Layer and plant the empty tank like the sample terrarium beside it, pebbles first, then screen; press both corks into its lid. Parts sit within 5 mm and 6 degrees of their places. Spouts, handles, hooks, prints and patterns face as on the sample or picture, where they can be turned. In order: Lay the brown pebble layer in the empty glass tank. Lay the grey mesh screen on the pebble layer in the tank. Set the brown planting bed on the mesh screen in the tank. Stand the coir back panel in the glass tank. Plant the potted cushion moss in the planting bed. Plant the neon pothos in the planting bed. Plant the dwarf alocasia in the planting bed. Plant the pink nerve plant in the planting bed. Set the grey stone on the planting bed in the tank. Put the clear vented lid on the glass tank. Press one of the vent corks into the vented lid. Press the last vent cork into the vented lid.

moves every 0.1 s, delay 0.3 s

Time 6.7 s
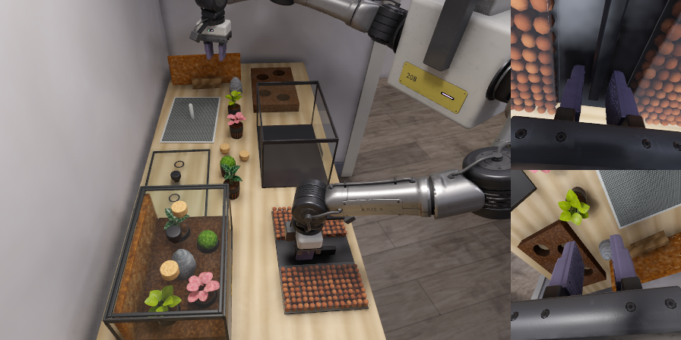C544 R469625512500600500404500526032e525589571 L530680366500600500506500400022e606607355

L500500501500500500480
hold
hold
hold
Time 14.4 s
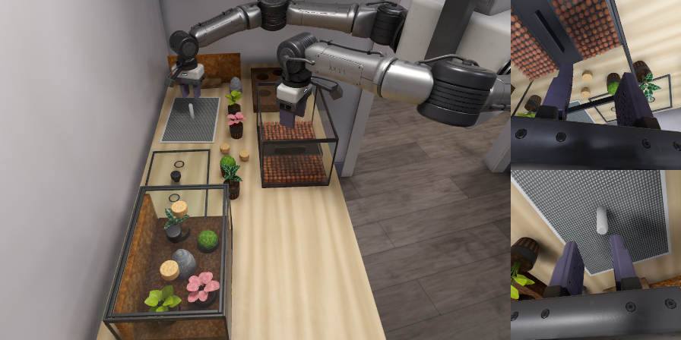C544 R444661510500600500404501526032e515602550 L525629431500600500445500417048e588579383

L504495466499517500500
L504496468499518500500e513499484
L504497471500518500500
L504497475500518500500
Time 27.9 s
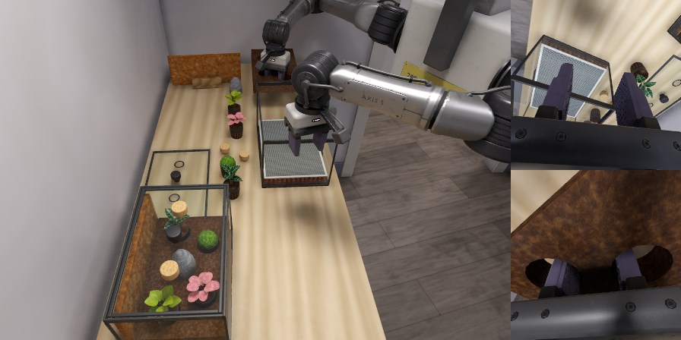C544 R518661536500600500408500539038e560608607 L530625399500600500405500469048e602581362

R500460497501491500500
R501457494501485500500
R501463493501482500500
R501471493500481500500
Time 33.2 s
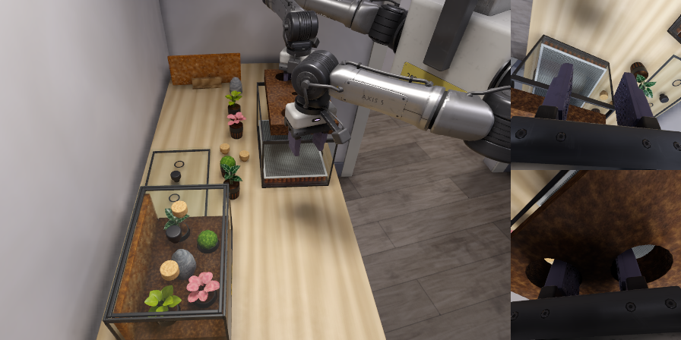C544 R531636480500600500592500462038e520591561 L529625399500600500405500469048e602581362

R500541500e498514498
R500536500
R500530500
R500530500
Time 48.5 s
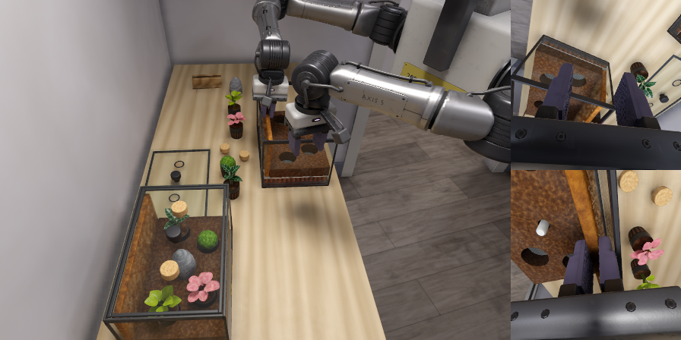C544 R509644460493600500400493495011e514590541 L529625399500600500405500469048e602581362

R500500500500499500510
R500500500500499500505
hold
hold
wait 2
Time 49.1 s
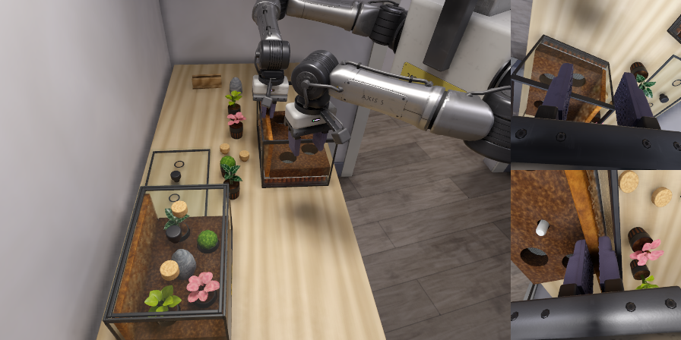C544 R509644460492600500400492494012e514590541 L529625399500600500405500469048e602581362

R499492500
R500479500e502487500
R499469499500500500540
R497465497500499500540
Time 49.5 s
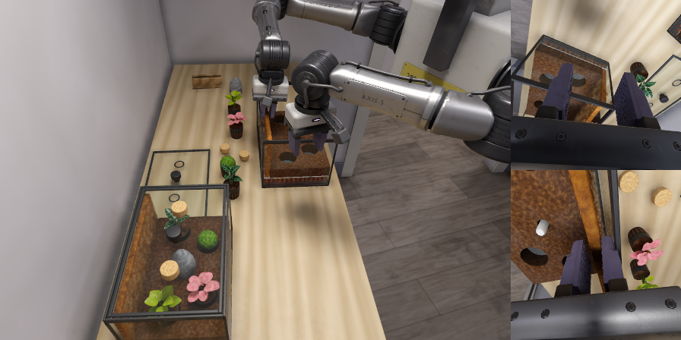C544 R509643460493600500400493494016e514590541 L529625399500600500405500469048e602581362

R490469492500497499540
R479476485500494498540
R469488477500493498540
R463501473501493498539e496503466
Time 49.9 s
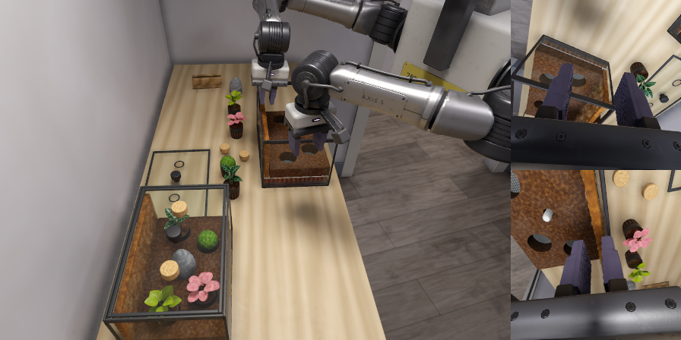C544 R507629458493600500401493492016e515583540 L529625399500600500405500469048e602581362

R462514472501493498500e497506465
R465525475500493498500
R470535479500494499500
R476542483500494499500
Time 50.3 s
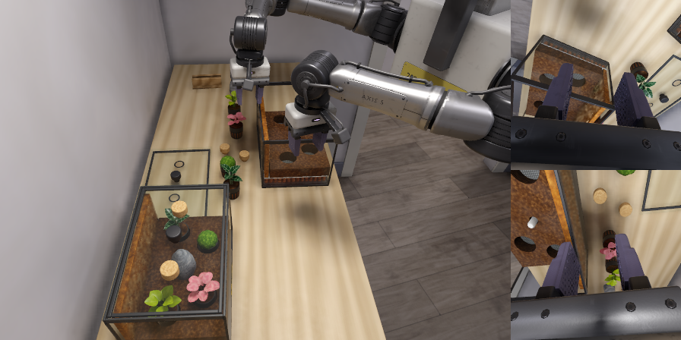C544 R494627449497600500402497482046e514583530 L529625399500600500405500469048e602581362

R482546487500495499500
R488549491500497500500e499524484
R493546495500498500500e500521490
R497537498
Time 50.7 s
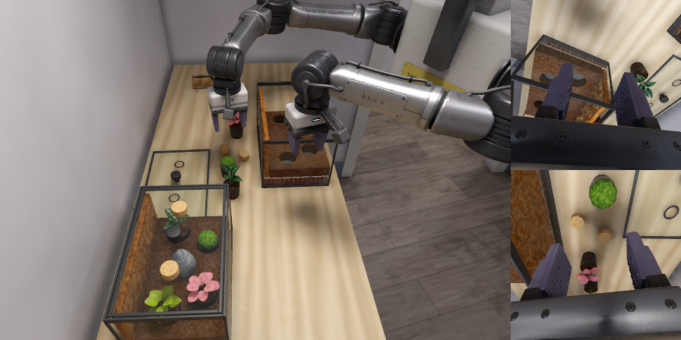C544 R482642440500600500404500473063e513591517 L529625399500600500405500469048e602581362

R500523500
R500509500
hold
R500500500
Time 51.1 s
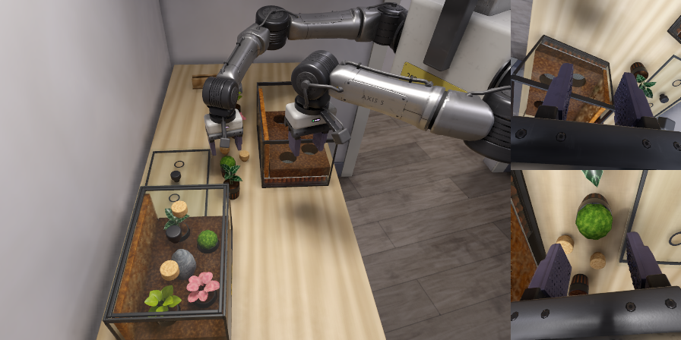C544 R479661438501600500404501471063e513602511 L530625399500600500405500469048e602581362

hold
hold
R500509500
R500517500500500500497
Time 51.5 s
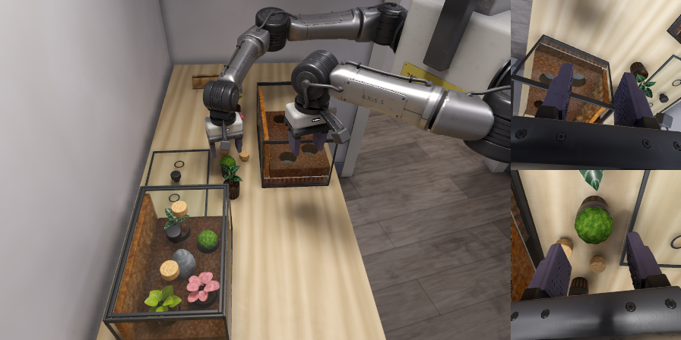C544 R479661438500600500404500471063e513602511 L529625399500600500405500469048e602581362

R501523500
R501523500
R500520500
R499513500500500501497
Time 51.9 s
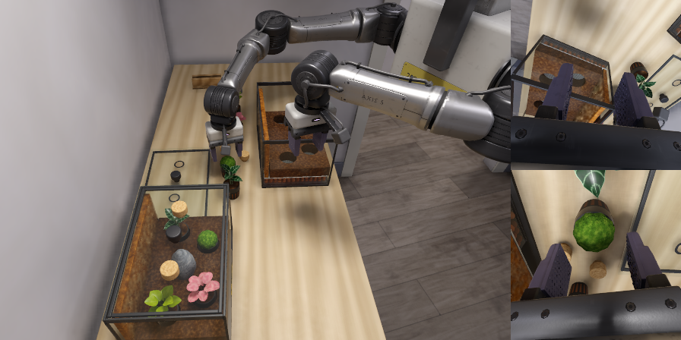C544 R479667438500600500404500471063e513606511 L529625399500600500405500469048e602581362

R500507500
R500502500500500500497
hold
R500500500500500500497
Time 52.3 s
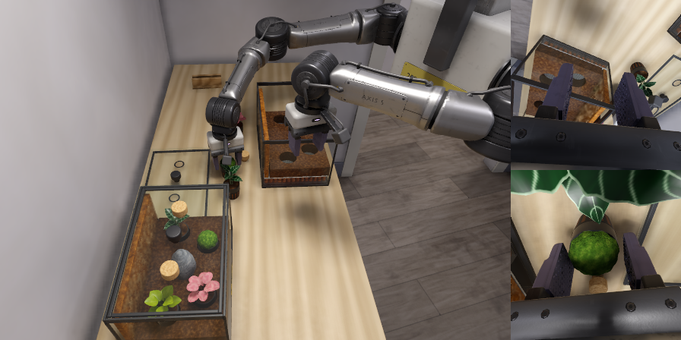C544 R479674438500600500404500471057e513609510 L529625399500600500405500469048e602581362

hold
R500500501500500500497
hold
R500500500500500500497
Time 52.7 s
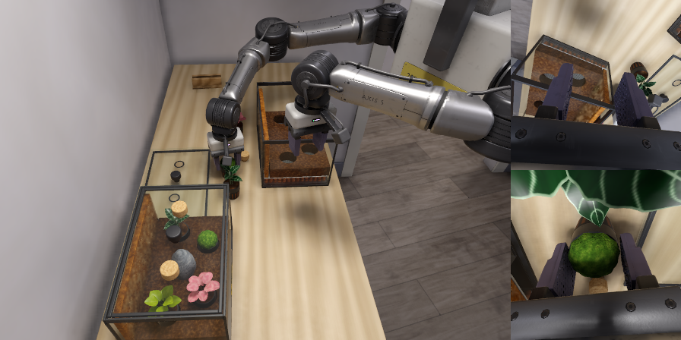C544 R479674438500600500404500471051e513609510 L529625399500600500405500469048e602581362

hold
R500497500
R500487500e499490500
R500474500e499484503
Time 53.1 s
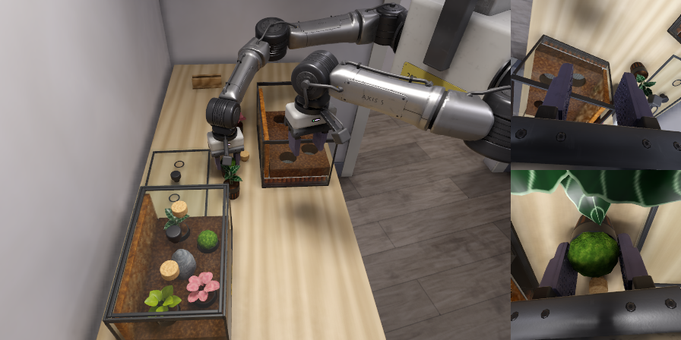C544 R479674438500600500404500471046e513609510 L529625399500600500405500469048e602581362

R499460500e500479505
R500450500500499500500e500473505
R503446501500497500500
R505446503500495500500
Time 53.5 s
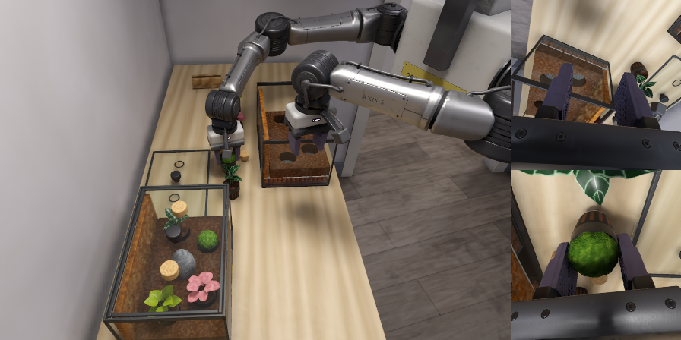C544 R480666438500600500404500471046e513606511 L529625399500600500405500469048e602581362

R510448507500492499500
R515450510500489499500e502475515
R522454514500486500500e503474521
R527459518500484500500
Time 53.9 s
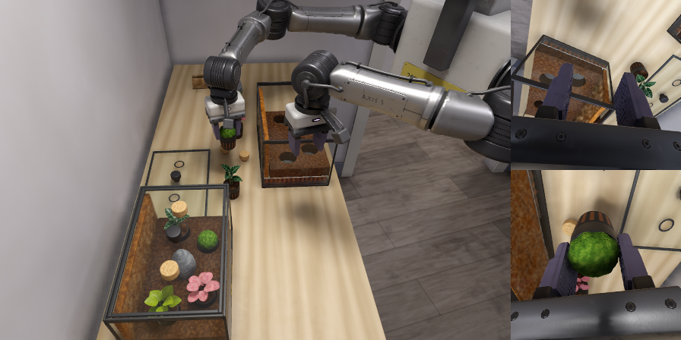C544 R482640440500600500407500463046e513592516 L529625399500600500405500469048e602581362

R534468523500483500500
R539476526500482500500
R543485528501482499500e504493534
R544493529501482499500e505495533
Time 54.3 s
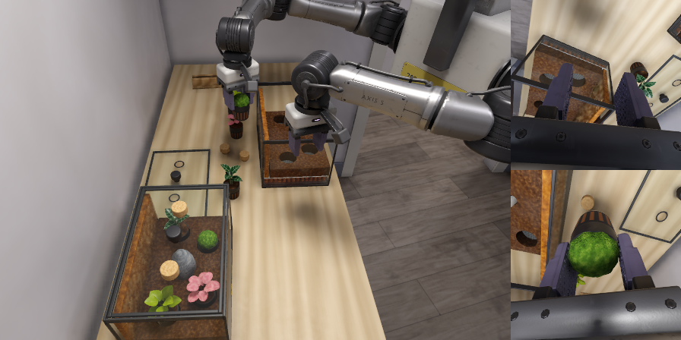C544 R492623446499600500416499445046e514584523 L529625399500600500405500469048e602581362

R545500530500481499500e505500533
R545505530500481499500e505504531
R543510529500482499500e505506528
R540513527501482499500
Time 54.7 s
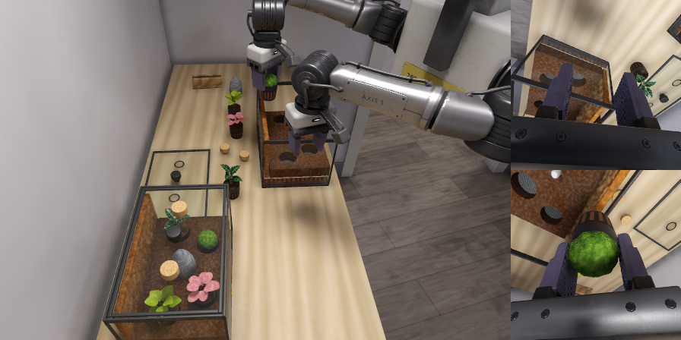C544 R510617459499600500434499425046e516580538 L529625399500600500405500469048e602581362

R535513523501481499500
R530513519500482499500
R523511515500485499500
R517509511500489499500
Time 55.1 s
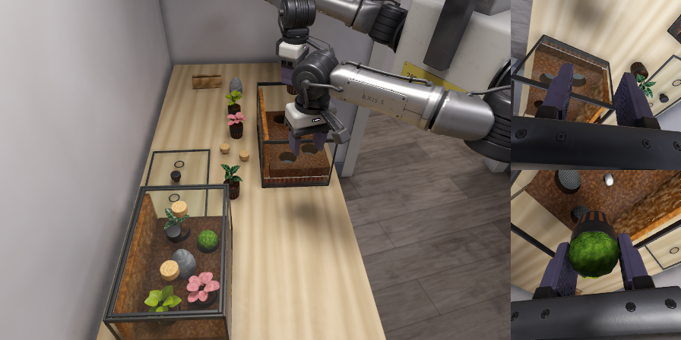C544 R530622472499600500461500408046e518583552 L529625399500600500405500469048e602581362

R509505505500494500500
hold
hold
hold
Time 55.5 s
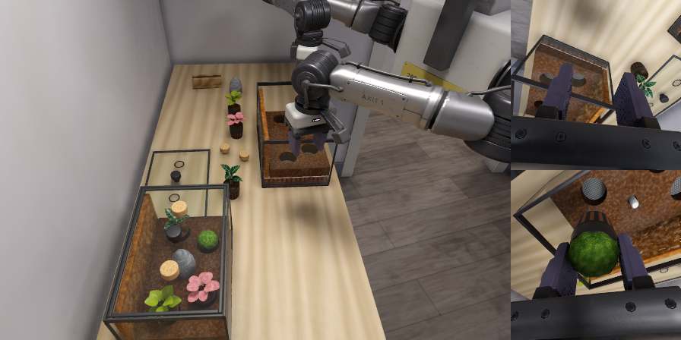C544 R538626477500600500478500403046e519586556 L529625399500600500405500469048e602581362

R499512500
R498525500e499508501
R499535500
R500540500
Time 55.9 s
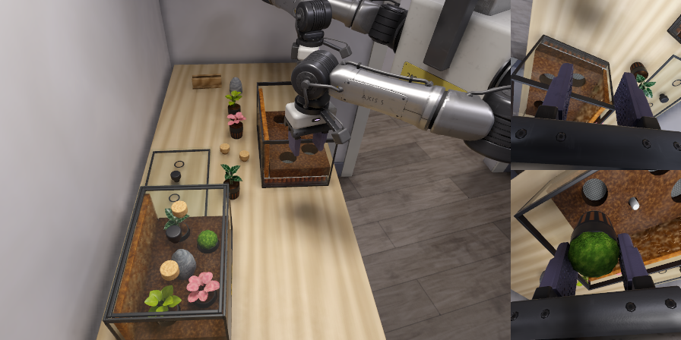C544 R538626477499600500478500402046e519586556 L529625399500600500405500469048e602581362

R500543500
R500542500
R500535501
R500527501
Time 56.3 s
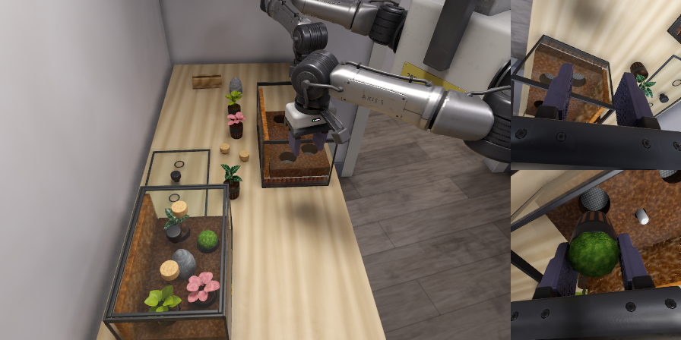C544 R537643477500600500478500402046e518592556 L529625399500600500405500469048e602581362

R500524500
R500522500e499507497
R500518500
R500512500
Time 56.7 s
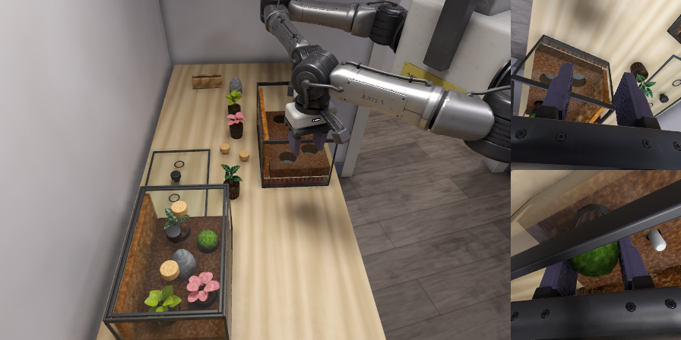C544 R537659477500600500478500402046e517602555 L529625399500600500405500469048e602581362

R500507500
R501504500500500500511
hold
R500501500
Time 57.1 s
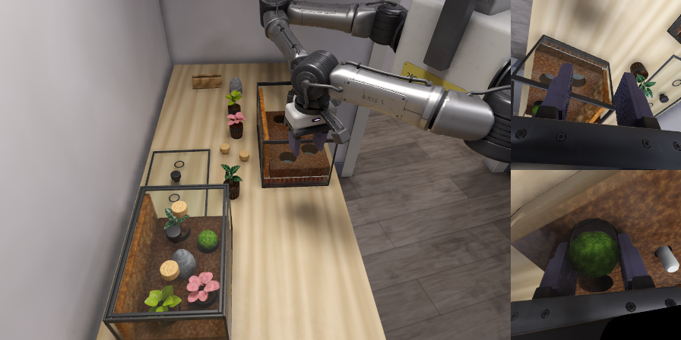C544 R537664477500600500478500402046e517603555 L529625399500600500405500469048e602581362

hold
hold
hold
hold
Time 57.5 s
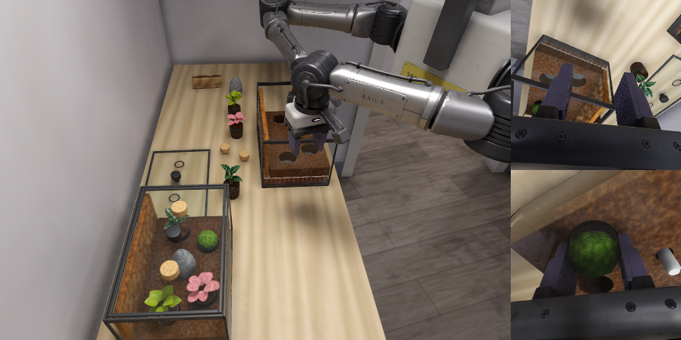C544 R537665477500600500478500402048e517604555 L529625399500600500405500469048e602581362

hold
R500484500
R500468500500500500523
R500455500500501500500
R499449500500502500500
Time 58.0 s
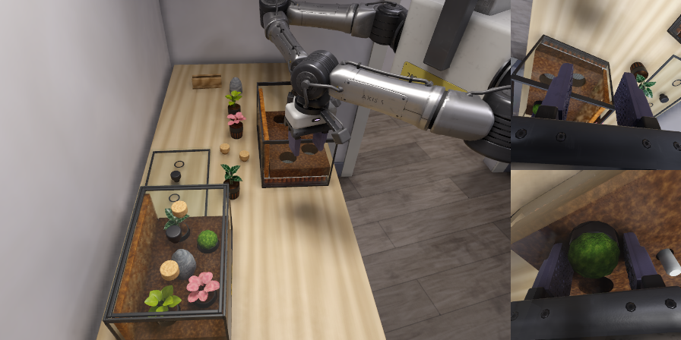C544 R537662477500600500478500402057e517603555 L530625399500600500405500469048e602581362

R495448503500505500500
R491450507500510500500e507477512
R485458511500514500500e509480514
R481468514500517500500
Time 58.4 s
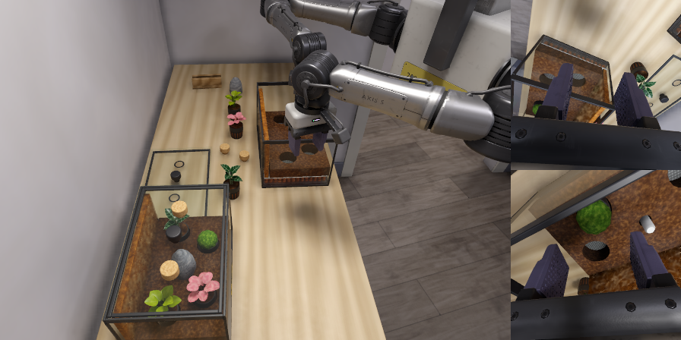C544 R537644477499600500476500403074e518596556 L529625399500600500405500469048e602581362

R476478517500519500500
R473485519501519500500
R470493521501519499500
R467499523500519500500
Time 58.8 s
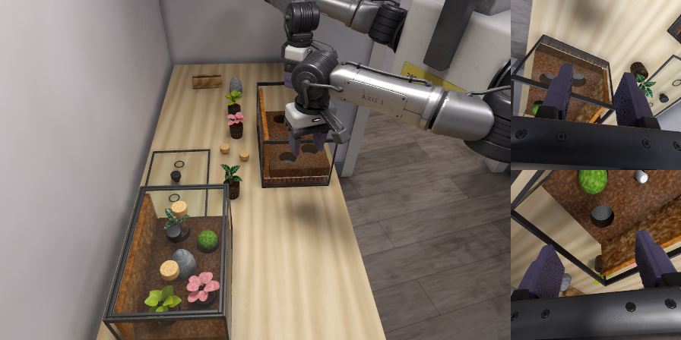C544 R530627482499600499454499411080e521588563 L529625399500600500405500469048e602581362

R465504525500519500500
R465509526500519500500
R464514525500519500500e509506515
R464517525500519501500
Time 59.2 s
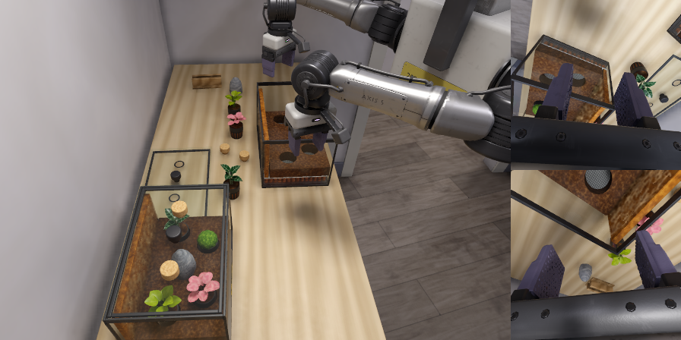C544 R516624492500600500431500428080e525590571 L529625399500600500405500469048e602581362

R466519525500518501500
R467522524500518500500
R469523521500519500500
R472525520500519501500
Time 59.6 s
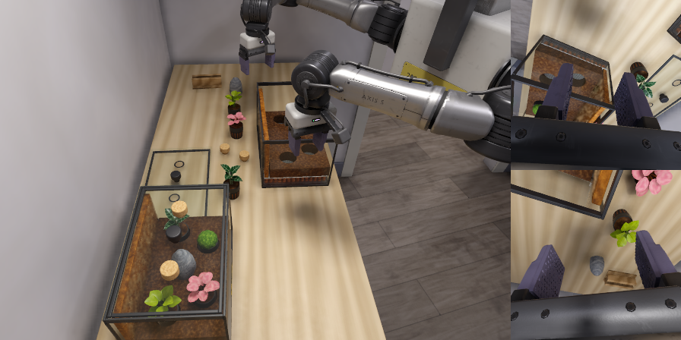C544 R498632505500600500411500454080e530594580 L529625399500600500405500469048e602581362

R476526517500519501500
R480525514500518500500
R485524511500513500500
R490523507501508500500
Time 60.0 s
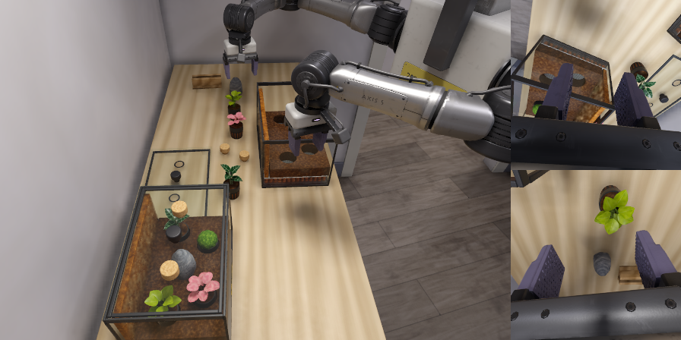C544 R487641513500600500402500478080e531597582 L529625399500600500405500469048e602581362

R495514503500504501500
hold
R500500500500500500500
hold
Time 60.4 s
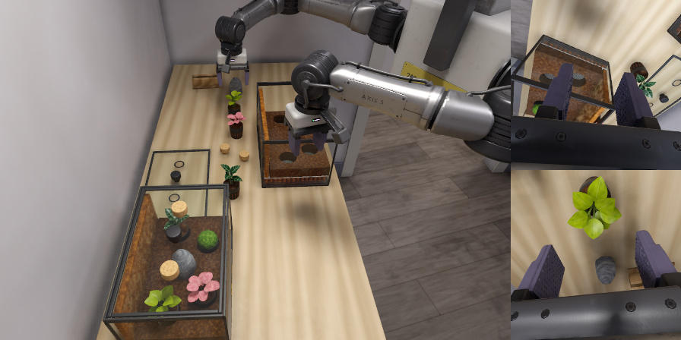C544 R481652517501600500400501496080e531600582 L529625399500600500405500469048e602581362

R500501499
R500507494
R501515489500500500497
R501522490e495502493
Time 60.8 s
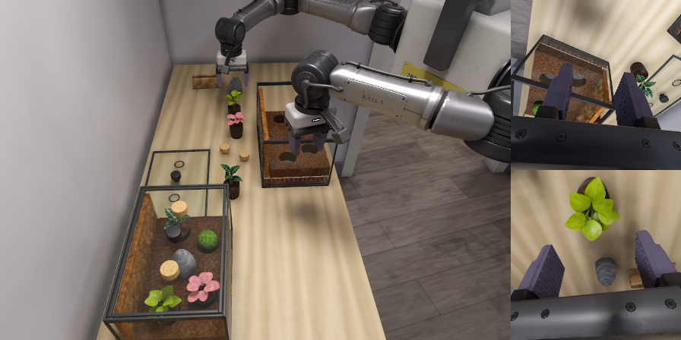C544 R481652517500600500400500496080e531601582 L529625399500600500405500469048e602581362

R500524495e496502494
R500521499
R500515500
R500508500500500500497
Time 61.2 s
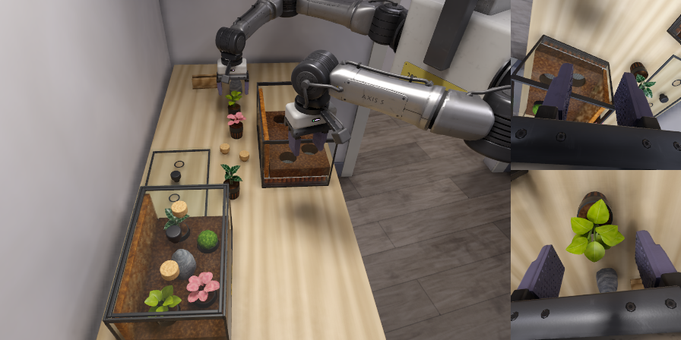C544 R481659513500600500400500496080e529602579 L529625399500600500405500469048e602581362

hold
hold
R500500500500500500497
hold
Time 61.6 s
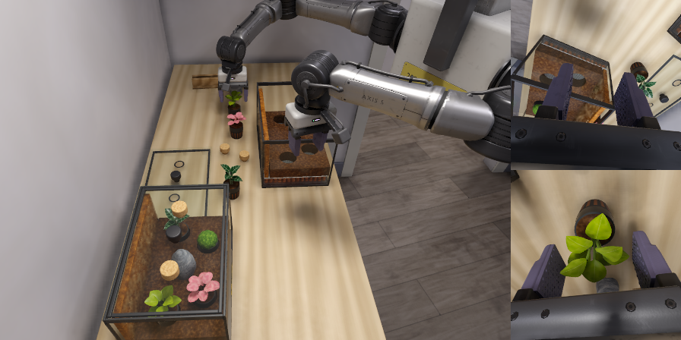C544 R481665513500600500400500496074e528603578 L529625399500600500405500469048e602581362

R500500500500500500497
hold
R500499500500500500497
hold
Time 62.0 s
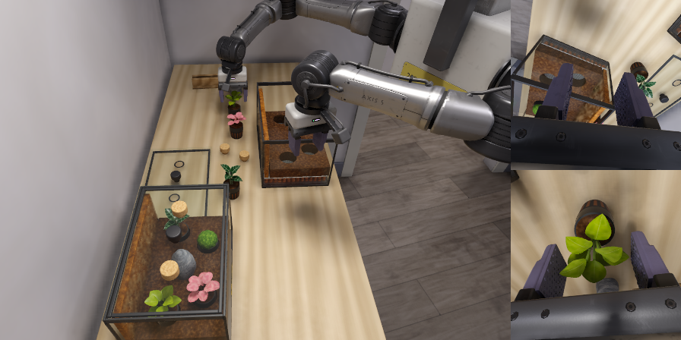C544 R481665513500600500400500496068e528603578 L529625399500600500405500469048e602581362

R500500500500500500497
hold
R500500500500500500497
hold
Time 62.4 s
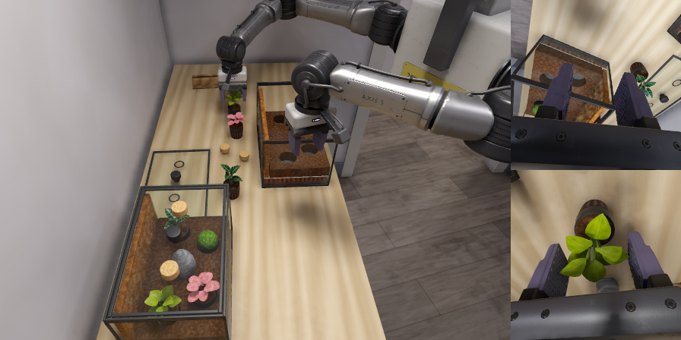C544 R481665513500600500400500496063e528603578 L529625399500600500405500469048e602581362

R500498500
R500488500
R500475500
R500462500
R500452499
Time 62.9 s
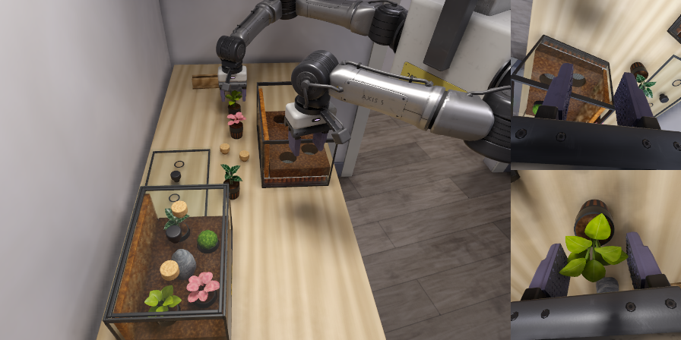C544 R481664513500600500400500496062e528603578 L529625399500600500405500469048e602581362

R501448497500501500500
R503448494500503500500e499485497
R507450489500504500500e497482493
R509452483500505500500e495481489
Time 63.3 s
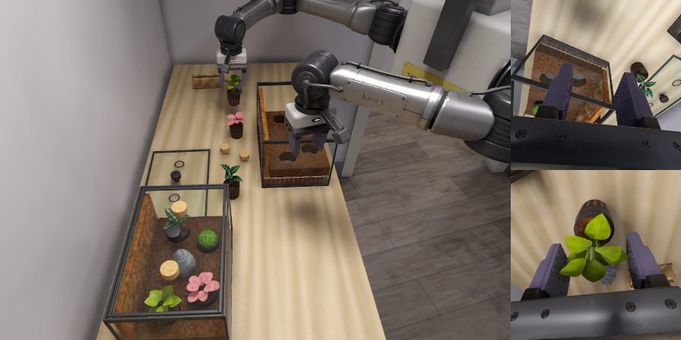C544 R481646513500600500400500496062e529599579 L529625399500600500405500469048e602581362

R513457477500506500500
R517461471500507500500
R520468465500507499500
R522475461500507499500
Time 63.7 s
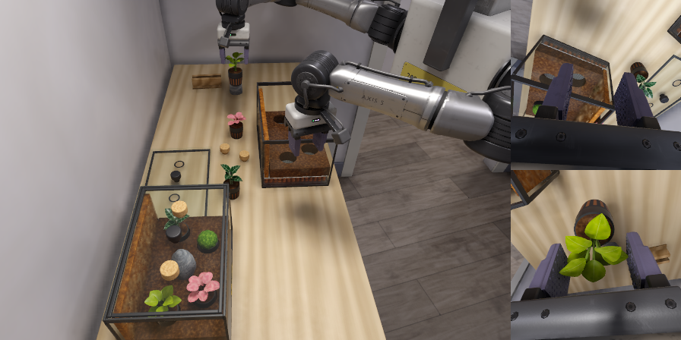C544 R485624507500600500400500503062e528592576 L529625399500600500405500469048e602581362

R525482458500507500500
R526487456500507500500e490484470
R526493455500507500500e491484468
R526498455500507500500e491487466
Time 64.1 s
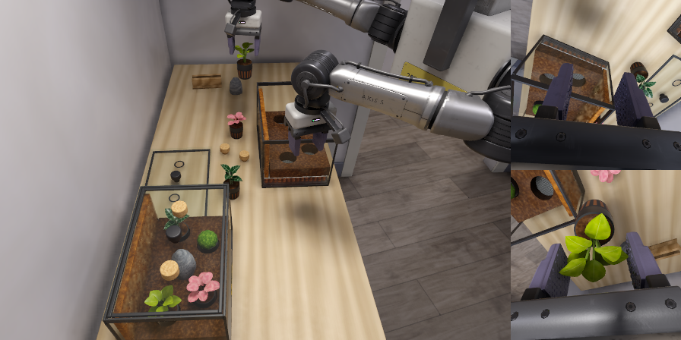C544 R494611491500600500401500514062e524585567 L529625399500600500405500469048e602581362

R527502455500507500500e492489465
R526504455500507500500
R526507455499508500500
R526509456499508500500
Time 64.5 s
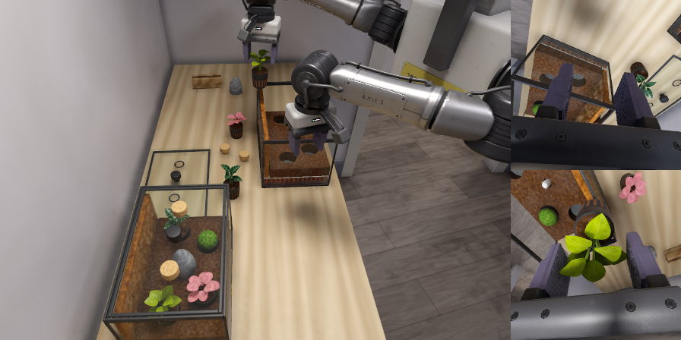C544 R506609472500600500403500525062e519579553 L529625399500600500405500469048e602581362

R525511457500508499500e497495460
R524513458500509499500e499495460
R520512466499509500500
R515509476499506500500
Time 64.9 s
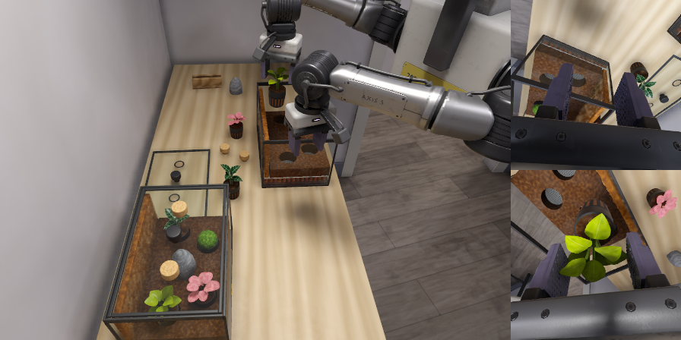C544 R517612452500600500407499536062e517576535 L529625399500600500405500469048e602581362

R507505488500503500500
hold
hold
hold
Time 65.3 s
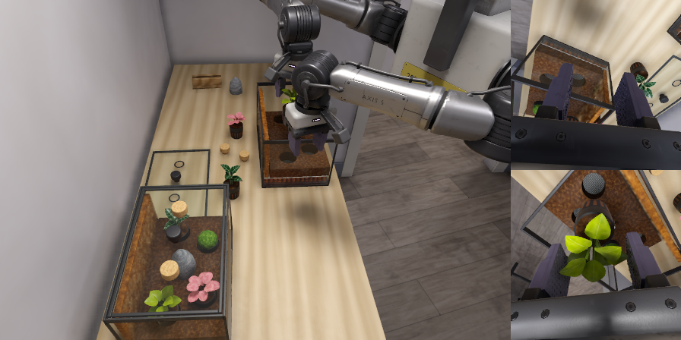C544 R526617438500600500412500547062e517575519 L529625399500600500405500469048e602581362

hold
hold
R500511500
R500524499
R501535500
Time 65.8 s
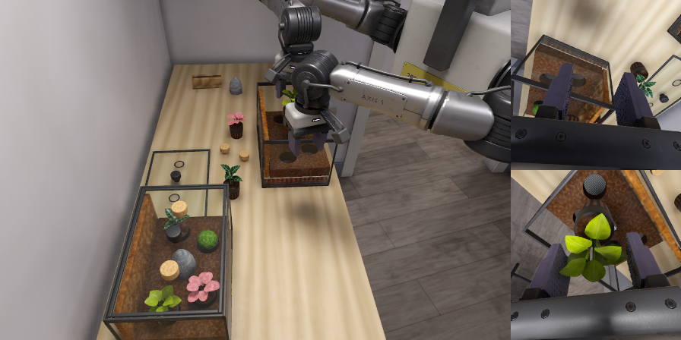C544 R525617438500600500412500547062e517575519 L529625399500600500405500469048e602581362

R501541500e495518500
R500544500e496517498
R500542500
R500535500
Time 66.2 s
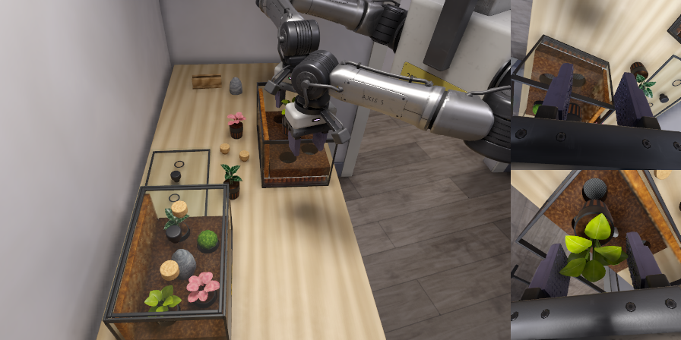C544 R525626438500600500412500547062e515580519 L529625399500600500405500469048e602581362

R500528500
R500523500
R500521500
R500518500
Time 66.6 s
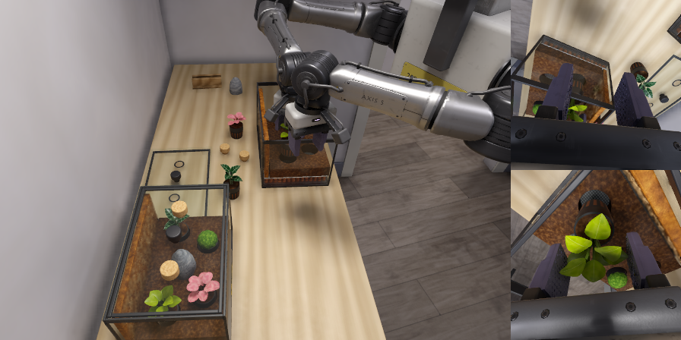C544 R525646438500600500412500547062e513589518 L529625399500600500405500469048e602581362

R500513500
R500508500
R499504500500500500513
hold
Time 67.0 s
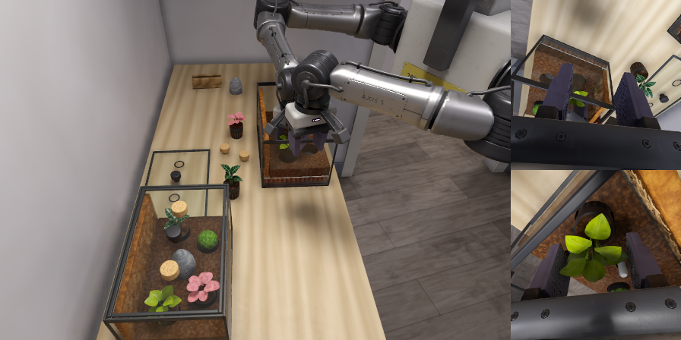C544 R525654438500600500412500547062e513593518 L529625399500600500405500469048e602581362

hold
hold
hold
hold
